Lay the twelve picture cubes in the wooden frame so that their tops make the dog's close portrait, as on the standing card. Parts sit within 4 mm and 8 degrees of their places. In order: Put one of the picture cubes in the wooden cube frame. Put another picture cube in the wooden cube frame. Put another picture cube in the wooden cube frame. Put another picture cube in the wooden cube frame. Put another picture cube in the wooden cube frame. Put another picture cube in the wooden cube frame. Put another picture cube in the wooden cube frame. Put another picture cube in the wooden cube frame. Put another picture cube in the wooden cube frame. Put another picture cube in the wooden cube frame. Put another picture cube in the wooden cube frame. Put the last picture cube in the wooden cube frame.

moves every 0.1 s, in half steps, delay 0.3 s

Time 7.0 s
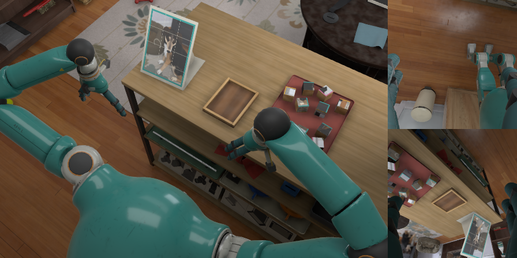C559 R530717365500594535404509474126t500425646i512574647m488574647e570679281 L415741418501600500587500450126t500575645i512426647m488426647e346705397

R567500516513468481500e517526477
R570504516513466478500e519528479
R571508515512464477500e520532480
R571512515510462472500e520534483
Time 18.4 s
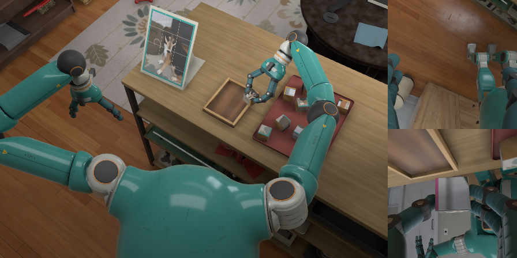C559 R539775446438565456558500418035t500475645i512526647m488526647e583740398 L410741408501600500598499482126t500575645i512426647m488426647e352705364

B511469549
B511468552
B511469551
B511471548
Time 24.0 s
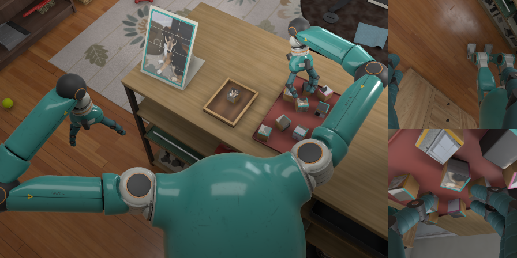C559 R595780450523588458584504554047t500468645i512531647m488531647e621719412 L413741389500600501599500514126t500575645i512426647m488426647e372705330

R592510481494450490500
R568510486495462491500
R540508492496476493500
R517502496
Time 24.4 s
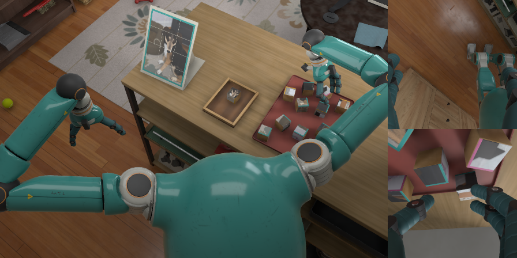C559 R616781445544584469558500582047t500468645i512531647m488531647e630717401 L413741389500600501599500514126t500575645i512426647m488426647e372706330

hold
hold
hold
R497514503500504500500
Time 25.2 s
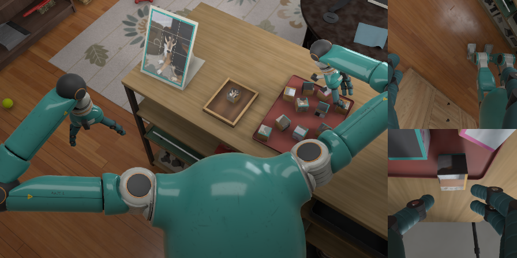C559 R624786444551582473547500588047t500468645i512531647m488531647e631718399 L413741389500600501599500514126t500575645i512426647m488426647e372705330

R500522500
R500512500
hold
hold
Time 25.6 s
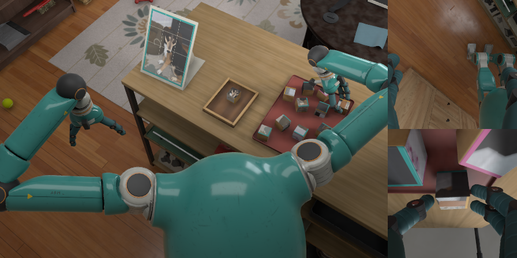C559 R624793444551582472548500588047t500468645i512531647m488531647e630719401 L413741389500600501599500514126t500575645i512426647m488426647e372705330

Rt500504500i500496500m500496500
Rt500505500i500495500m500495500
Rt500505500i500495500m500495500
Rt500505500i500495500m500495500
Rt500501500i500495500m500495500
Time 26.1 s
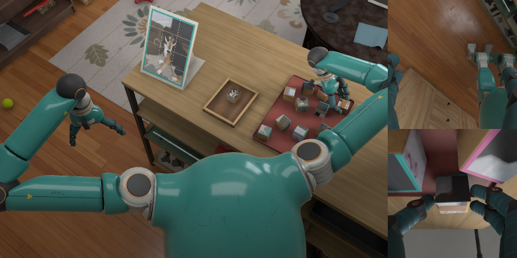C559 R624793444551582472548500588042t500470645i512529647m488529647e630719401 L413741389500600501599500514126t500575645i512426647m488426647e372705330

Rt500504499i500498499m500497499
Rt500510497i500494498m500494498
Rt500516495i500490497m500490497
R500498500t500516495i500489497m500489497
R500488500i500488497m500488497
R496470501503502500500
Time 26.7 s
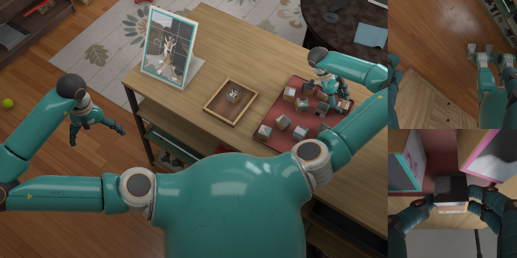C559 R624793444551582472548500588036t500473645i512526646m488526646e630719401 L413741389500600501599500514126t500575645i512426647m488426647e372705330

R476442505515508495500
R448422510529518491500
R421440516545528488500
R402472518555534487500
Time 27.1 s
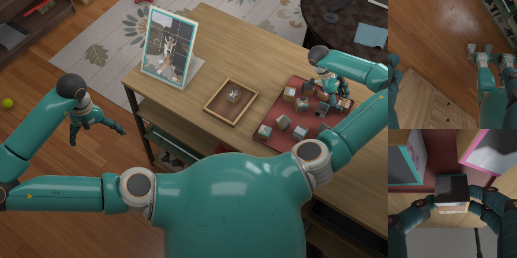C559 R621786445551582475550495586035t500474645i512526646m488526646e631717400 L414741389500600501599500514126t500575645i512426647m488426647e372705330

R395488522560536490500
R393490524563538493500e458502549
R394494521564540498500e445488553
R394496521565538502500e434476555
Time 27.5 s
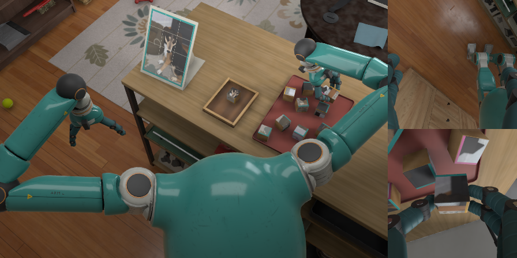C559 R604778449555583492564464568035t500474645i512526646m488526646e626716406 L413741389500600501599500514126t500575645i512426647m488426647e372705330

R394498521565536507500e425464551
R394500521566536512500e414462551
R395506522564536516500e404468548
R395510522564534519500e396476545
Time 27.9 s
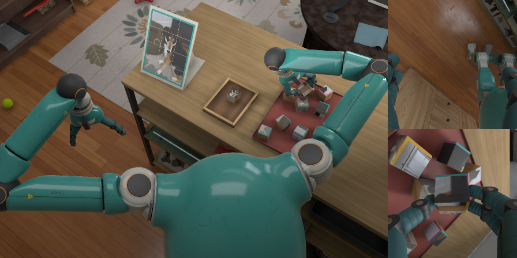C559 R577776455557580520578440517035t500474645i512526646m488526646e612711418 L413741389500600501599500514126t500575645i512426647m488426647e372705330

R395512522564532522500e392488540
R395514522563530527500e388496533
R395514522562528531500e385492523
R399514521560524533500e387502516
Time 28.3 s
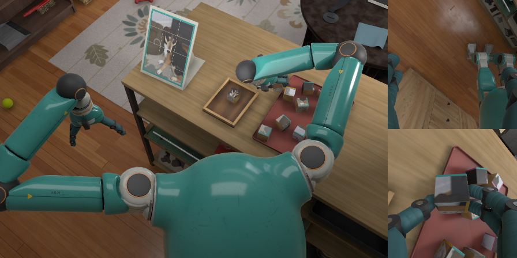C559 R554778461556571543583454469035t500474645i512526646m488526646e589706428 L413741389500600500599500514126t500575645i512426647m488426647e372705330

R419514517548518528500e410510509
R447512512531512521500e438500501
R474506507516506513500
R493502501
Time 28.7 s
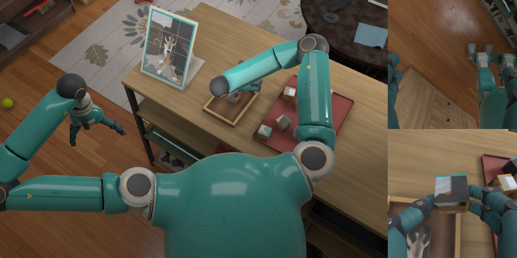C559 R534781466551561560581488443035t500474645i512526646m488526646e566707432 L413741389500600500599500514126t500575645i512426647m488426647e372706330

hold
R500500500
hold
R497502500501498502500
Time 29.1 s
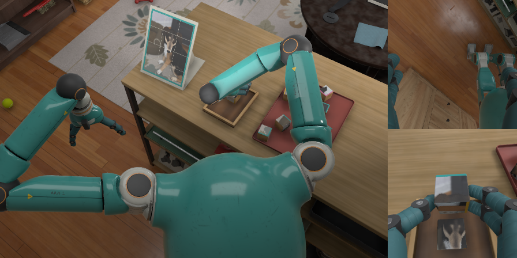C559 R529782467550558564579500439035t500474645i512526646m488526646e562706432 L414741389500600501599500514126t500575645i512426647m488426647e372705330

R494508500500496503500
R494516500
R497524500
R499530498
R497532497
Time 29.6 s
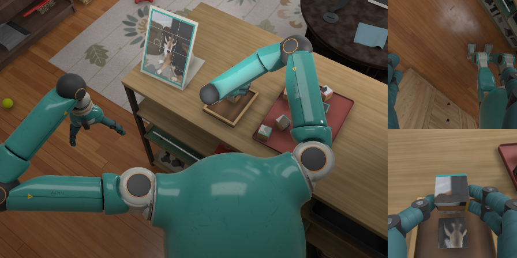C559 R528783467548559565580501440035t500474645i512526646m488526646e562707433 L413741389500600501599500514126t500575645i512426647m488426647e372705330

R497530497
R499526498
R500522500
R500516500
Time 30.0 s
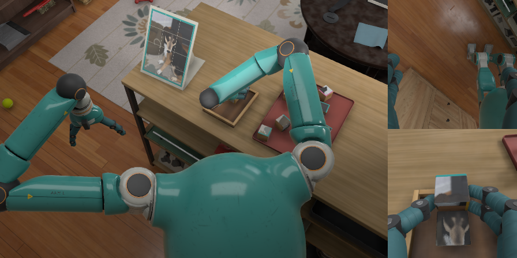C559 R527790467548559565580501440035t500474645i512526646m488526646e559712434 L413741389500600501599500514126t500575645i512426647m488426647e372705330

R500508500
hold
hold
Rt500508498i500494499m500494499
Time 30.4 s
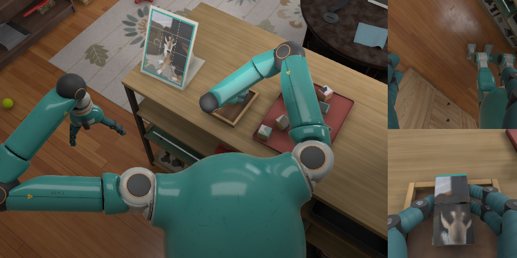C559 R528794467548559565580501440035t500474645i512526646m488526646e559715434 L413741389500600501599500514126t500575645i512426647m488426647e372705330

Rt500499500i500499500m500499500
Rt500498500i500501500m500501500
Rt500497500i500503500m500503500
Rt500497500i500504500m500504500
Ri500504500m500504500
Rt500498500
hold
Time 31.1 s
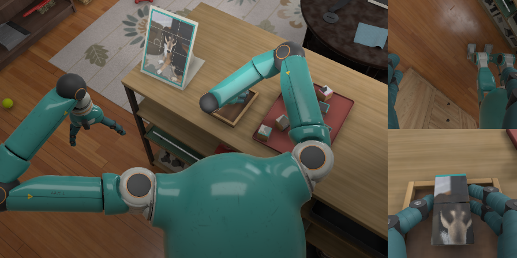C559 R528794467548559565580501440041t500470645i512528647m488528647e559715434 L413741389500600501599500514126t500575645i512426647m488426647e372705330

R500496500t500499500
R500488500t500499500
R500476500
R500468500
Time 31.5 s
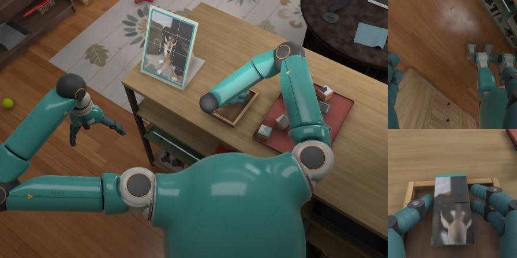C559 R528794467548559565580501440046t500468645i512531647m488531647e559714434 L413741389500600501599500514126t500575645i512426647m488426647e372705330

R507464499493498492500
R520464499480492483500
R534466500464486473500
R547476499449480462500e528464489
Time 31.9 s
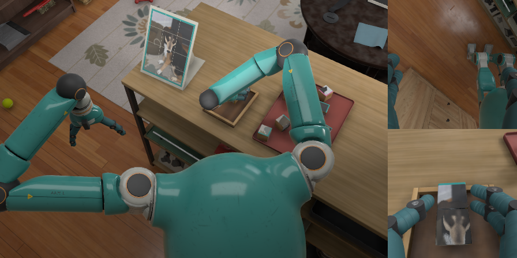C559 R528787467549559564581498441046t500468645i512531647m488531647e561710433 L413741389500600501599500514126t500575645i512426647m488426647e372705330

R551482498441476459500e528468489
R553484497436472460500
R553488497433470465500
R554496498431470470500
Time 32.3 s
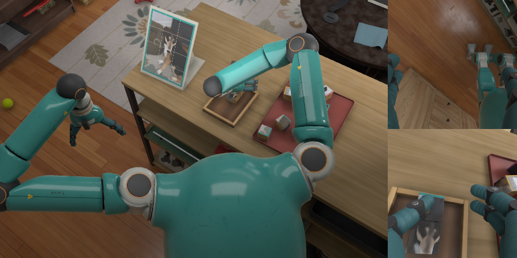C559 R538782466556566549583459461046t500468645i512531647m488531647e567702431 L413741389500600501599500514126t500575645i512426647m488426647e372706330

R554500498432470474500
R554500498431470478500
R554498498429468482500
R554500498427466486500
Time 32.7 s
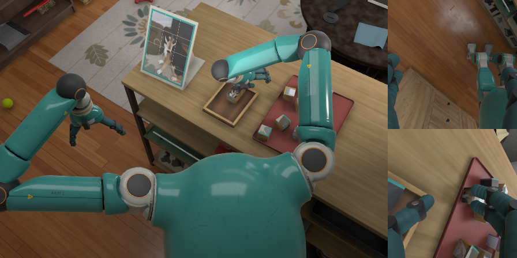C559 R550780464563573527574433508046t500468645i512531647m488531647e575701430 L413741389500600501599500514126t500575645i512426647m488426647e372706330

R554502498428466491500
R554504498427466495500e518510500
R554504498428466499500
R551506498427468505500
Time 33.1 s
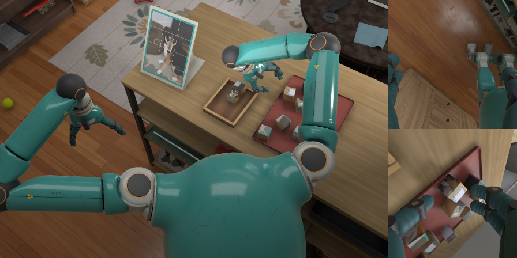C559 R562781463566575503559445560046t500468645i512531647m488531647e581703430 L413741389500600501599500514126t500575645i512426647m488426647e372706330

R546510498437472507500
R534508500453478507500
R521506500470486505500
hold
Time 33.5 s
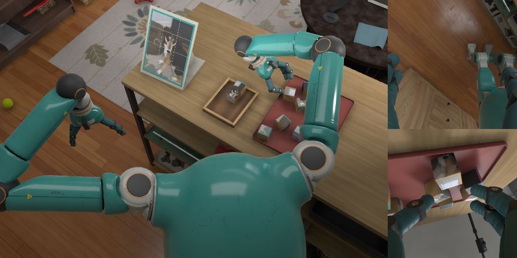C559 R573782462566572480541487590046t500468645i512531647m488531647e585707430 L413741389500600500599500514126t500575645i512426647m488426647e372705330

hold
hold
R496508498
R495516497500498500500
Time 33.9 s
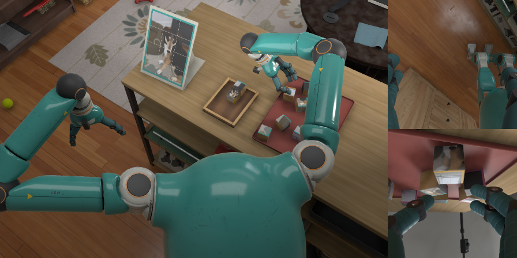C559 R576783462566571474536500593046t500468645i512531647m488531647e586709430 L413741389500600501599500514126t500575645i512426647m488426647e372705330

R495526497
R497534500
R500536500
R500534500
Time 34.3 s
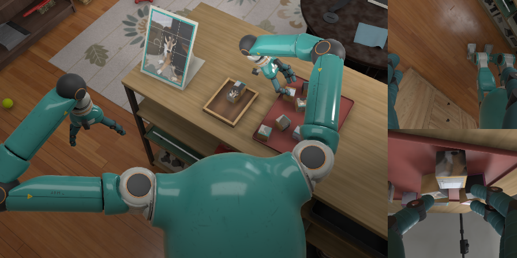C559 R575786461566571475535500594046t500468645i512531647m488531647e585711431 L413741389500600501599500514126t500575645i512426647m488426647e372705330

R500524500
R500516500
hold
hold
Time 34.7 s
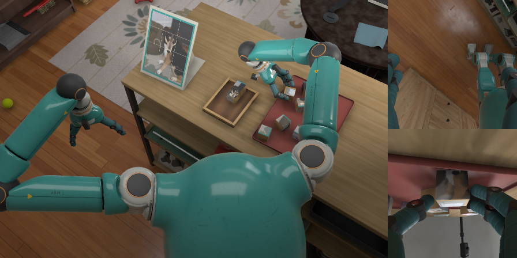C559 R575793461566571475535500594046t500468645i512531647m488531647e584715432 L413741389500600501599500514126t500575645i512426647m488426647e372705330

R500500500
hold
Rt500504500i500496500m500496500
Rt500505500i500495500m500495500
Ri500495500m500495500
Rt500505500i500495500m500495500
Rt500499500i500498500m500495500
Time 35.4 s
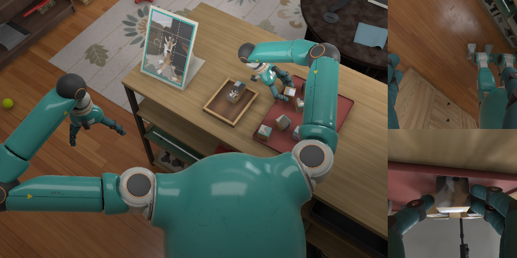C559 R575794461566571475535500594043t500469645i512530647m488530647e584716432 L413741389500600501599500514126t500575645i512426647m488426647e372705330

Rt500505499i500496499m500496499
Rt500511497i500492498m500492498
Rt500517495i500489497m500490497
R500498500
R500490500t500516495i500488496m500488496
R497480500503500500500
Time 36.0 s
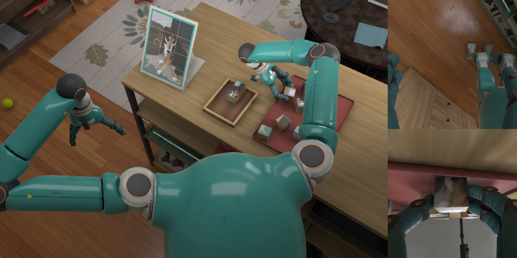C559 R575794461566571475535500594035t500473645i512526647m488525647e584716432 L413741389500600501599500514126t500575645i512426647m488426647e372705330

R483472496517506498500i500488497
R468470493533516495500
R451474489549526495500e486466496
R440480486561532497500e479462494
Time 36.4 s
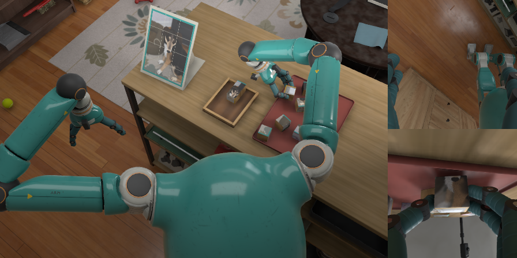C559 R573789461566572479538491592035t500473645i512525646m488525646e585713431 L414741389500600501599500514126t500575645i512426647m488426647e372705330

R436482484567534501500
R436484484566536503500
R434482485568538508500
R434484485566538512500
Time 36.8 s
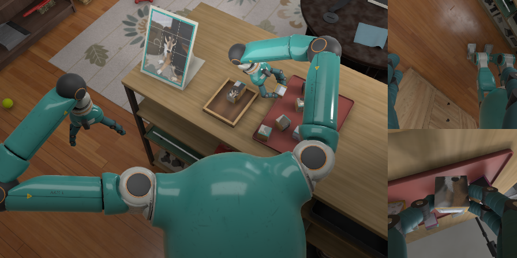C559 R561785459565576495555458572035t500473645i512525646m488525646e581705430 L413741389500600500599500514126t500575645i512426647m488426647e372705330

R434486485565538517500
R434488485565538520500e459478496
R434488485562538523500
R436488484560538527500
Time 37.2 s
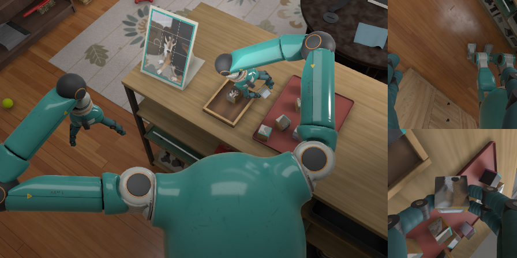C559 R544781456559578519576438519035t500473645i512525646m488525646e574701430 L413741389500600501599500514126t500575645i512426647m488426647e372705330

R436486487562538531500
R436490487559538534500
R434492485557536538500
R437500486552534539500
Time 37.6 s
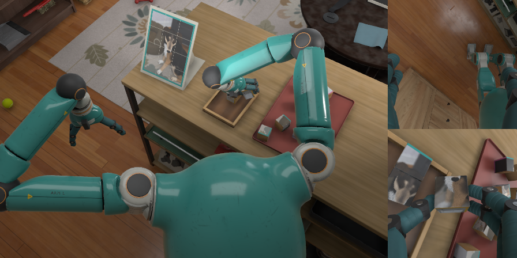C559 R531779454553576537585453475035t500473645i512525646m488525646e565697429 L413741389500600501599500514126t500575645i512426647m488426647e372705330

R451512489542526533500
R467522492528518523500
R483518496513510512500e480510501
Re494500500
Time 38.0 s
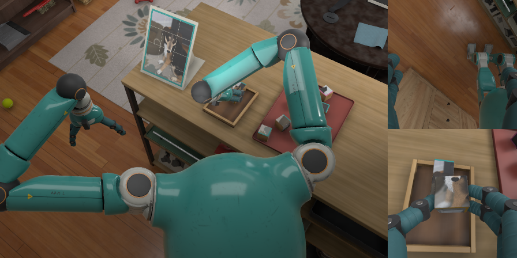C559 R518779452544572554582492444035t500473645i512525646m488525646e555698429 L413741389500600501599500514126t500575645i512426647m488426647e372705330

R500500500501500502500
hold
hold
R499502498498500501500
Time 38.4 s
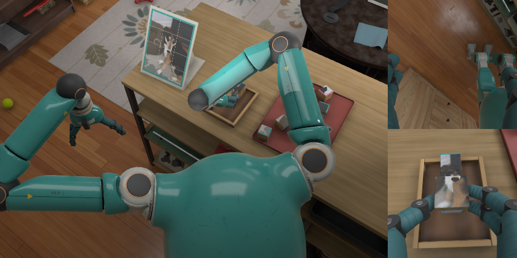C559 R516781451543571557580500440035t500473645i512525646m488525646e552699429 L413741389500600501599500514126t500575645i512426647m488426647e372705330

R497508497
R497516497
R499524498
R501530502
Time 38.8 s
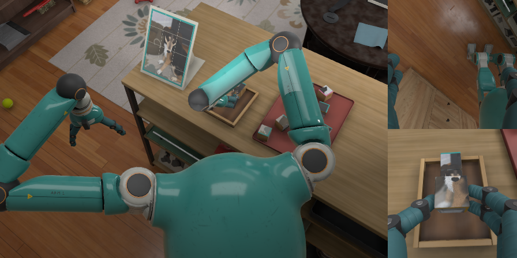C559 R515782451542571556580501440035t500473645i512525646m488525646e552700429 L413741389500600501599500514126t500575645i512426647m488426647e372705330

R503534503
R501532502
R500526500
R500520500
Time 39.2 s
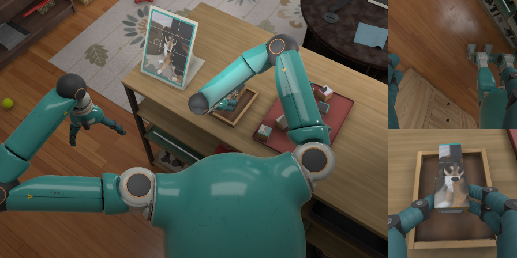C559 R516789451542571556580500440035t500473645i512525646m488525646e551704430 L413741389500600501599500514126t500575645i512426647m488426647e372705330

R500516500
R500508500
hold
hold
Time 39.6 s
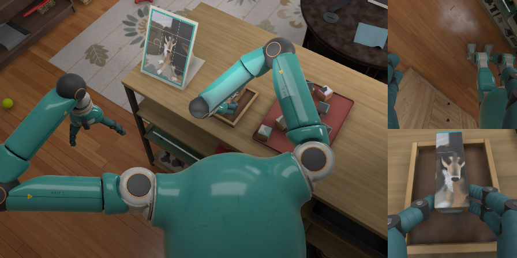C559 R516793451542571556580500440035t500473645i512525646m488525646e550707431 L413741389500600501599500514126t500575645i512426647m488426647e372705330

Rt500508498i500494499m500494499
Rt500501500i500499500m500500501
Rt500498500i500501500m500501500
Rt500497500i500503500m500503500
Rt500496500i500504500m500504500
Rm500504500
Ri500503500
hold
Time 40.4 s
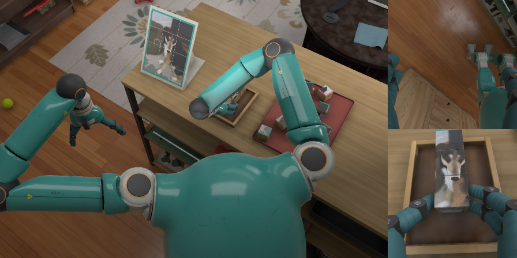C559 R516794451542571556580500440041t500470645i512528647m488528647e549708431 L413741389500600501599500514126t500575645i512426647m488426647e372705330

R500496500t500499500
R500488500
R500478500
R500470500
R512458505497500503500e529466494
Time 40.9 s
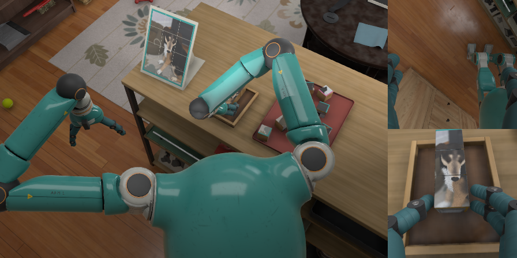C559 R516792451542571556580500440046t500468645i512531647m488531647e550707431 L413741389500600501599500514126t500575645i512426647m488426647e372705330

R536442511491500508500e567446489
R564446519486502515500e610454489
R586468523480504520500e641476486
R599486528476504521500e655494477
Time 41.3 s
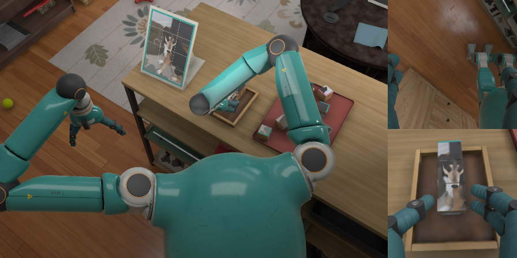C559 R517785452541573555580501440046t500468645i512531647m488531647e558699430 L413741389500600501599500514126t500575645i512426647m488426647e372705330

R601490531474504522500e650500463
R600490530474504522500
R600492530476504521500
R600490530476504521500
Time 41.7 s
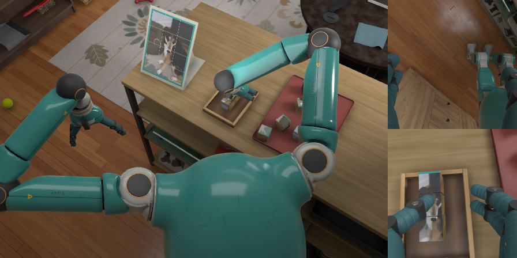C559 R537778457530586542578503438046t500468645i512531647m488531647e590696424 L414741389500600501599500514126t500575645i512426647m488426647e372705330

R601490531476506521500
R600490533474506522500
R600490533474504522500e550514460
R601490531474504519500
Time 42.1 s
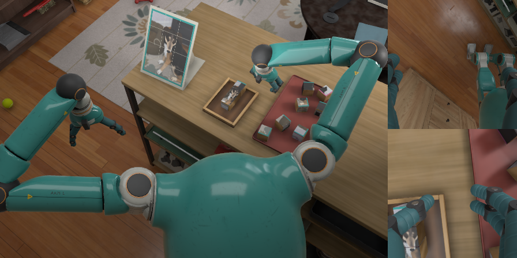C559 R559776463516596524575504434046t500468645i512531647m488531647e614700412 L413741389500600501599500514126t500575645i512426647m488426647e372705330

R600488533474504519500
R600490533474504519500
R600490533474504519500
R589492529478502517500
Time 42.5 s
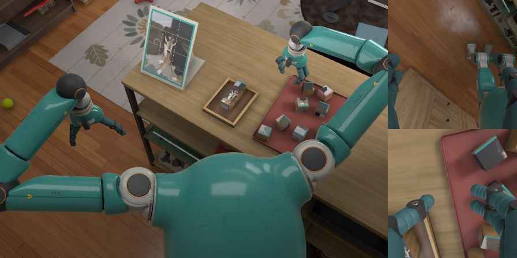C559 R582774469500600505572503430046t500468645i512531647m488531647e623704405 L413741389500600501599500514126t500575645i512426647m488426647e372705330

R565492523484502512500
R539494514491502505500
R517496507
R504500502499500498500
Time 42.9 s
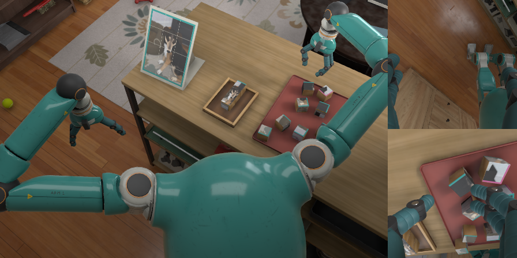C559 R602772475485598487570501428046t500468645i512531647m488531647e620708409 L414741389500600501599500514126t500575645i512426647m488426647e372705330

R500500500
hold
R505500490497502505500
R516504476491508513500
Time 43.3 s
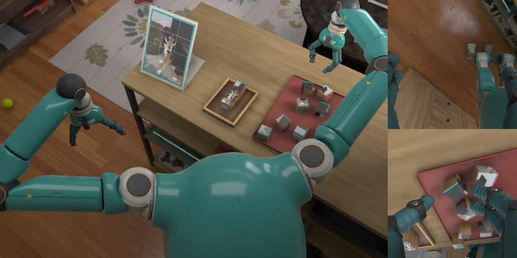C559 R605772476484597484569500428046t500468645i512531647m488531647e619709411 L413741389500600501599500514126t500575645i512426647m488426647e372705330

R527518458481516524500
R535540443473522534500e524530485
R535554443473520534500e519534491
R526556456478514527500
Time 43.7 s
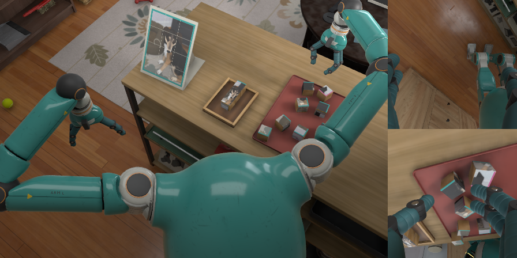C559 R607772472476595480566501425046t500468645i512531647m488531647e622711409 L413741389500600501599500514126t500575645i512426647m488426647e372705330

R515542474485510516500
R506520489
hold
hold
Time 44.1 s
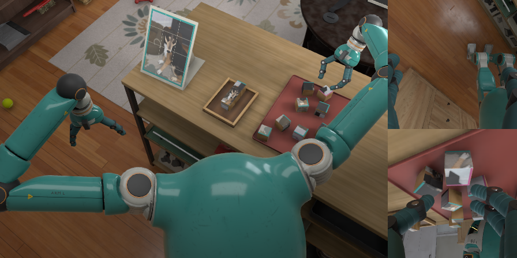C559 R613783461453583470555500417046t500468645i512531647m488531647e625718408 L414741389500600501599500514126t500575645i512426647m488426647e372706330

R501512502
R503524503500498500500
R503532503
R500532503
